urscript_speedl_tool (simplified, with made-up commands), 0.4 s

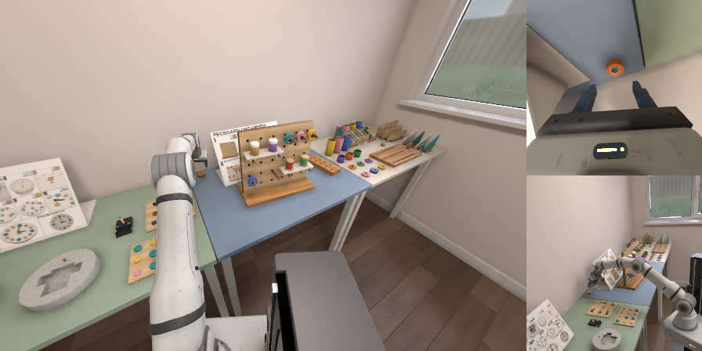R -358 518 838, -14 86 49, -98 -6 -18, 66. Base. Head -93 35. Camera 617, 0 57 82, 100 0 0

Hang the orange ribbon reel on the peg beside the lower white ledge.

speedl(in_tool([0.005, 0.008, 0.060, 0.11, 0.02, -0.01]), a=5)
rq_move(102)
set_base([0.000, 0.000, 0.000])
set_head([0.00, 0.00])
